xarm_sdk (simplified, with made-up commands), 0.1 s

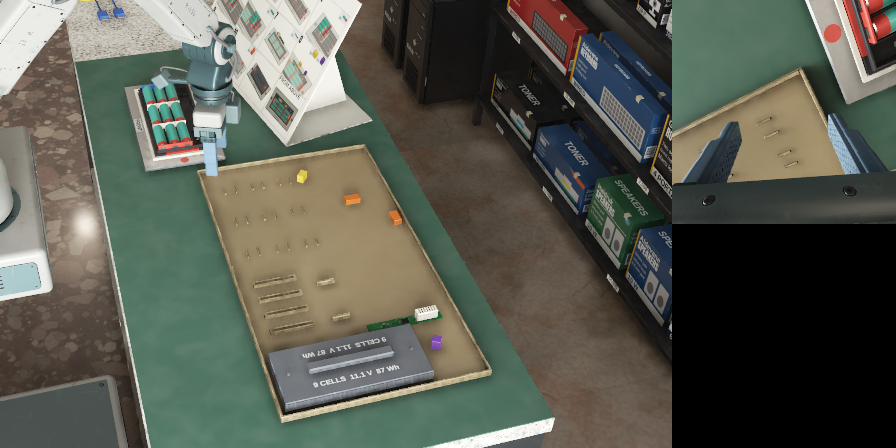R 476 69 66, 1 -2 -100, 38 92 -2, 75. Base. Camera 219 -1300 1105, 25 71 -65, 95 -30 4
arm.set_servo_cartesian([476.1, 69.1, 66.3, -179.1, 0.9, 157.6])
arm.set_gripper_position(578)
base.move(0.0, 0.0, 0.0)

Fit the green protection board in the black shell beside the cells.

arm.set_servo_cartesian([502.8, 22.0, 66.2, -178.6, 1.4, 149.6])
base.move(0.1, 0.0, 0.0)
